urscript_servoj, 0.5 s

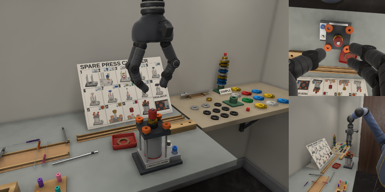R joints 147 14 -102 111 -72 53 101, 518 89 1076, 0 0 -100, 4 100 0, 40, tips 0 -32 176, 15 31 178, -15 31 178. Torso joints 385. Base. Camera 56 308 1234, 86 -36 -36, -39 -92 -2
servoj([2.5680, 0.2511, -1.7721, 1.9296, -1.2510, 0.9197, 1.7704])
rq_move(188)
set_thumb([0.000, -0.032, 0.176])
set_index([0.015, 0.031, 0.178])
set_middle([-0.015, 0.031, 0.178])
set_torso([0.385])
set_base([0.000, 0.000, 0.0000])

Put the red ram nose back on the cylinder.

halt
